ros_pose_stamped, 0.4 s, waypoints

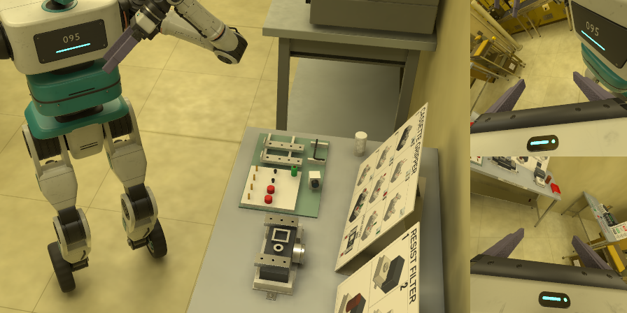R 364 -475 375, 80 20 -56, 48 -77 42, 128. L 301 60 327, 1 -78 -63, -91 25 -32, 128. Base. Camera 1810 -278 1269, -69 32 -65, 44 90 -2
right_pose: {position: {x: 0.3642, y: -0.4746, z: 0.3754}, orientation: {x: 0.819, y: 0.332, z: 0.463, w: 0.067}}
right_gripper: {position: 0.1280}
left_pose: {position: {x: 0.3012, y: 0.0598, z: 0.3265}, orientation: {x: 0.495, y: -0.756, z: 0.362, w: 0.230}}
left_gripper: {position: 0.1280}
base: {forward: 0.0000, left: 0.0000, turn_left: 0.000}

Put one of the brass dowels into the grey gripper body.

right_pose: {position: {x: 0.3653, y: -0.4744, z: 0.3750}, orientation: {x: 0.820, y: 0.332, z: 0.462, w: 0.067}}
left_pose: {position: {x: 0.3024, y: 0.0600, z: 0.3262}, orientation: {x: 0.495, y: -0.755, z: 0.362, w: 0.231}}
base: {forward: 0.0595, left: 0.0000, turn_left: -0.001}
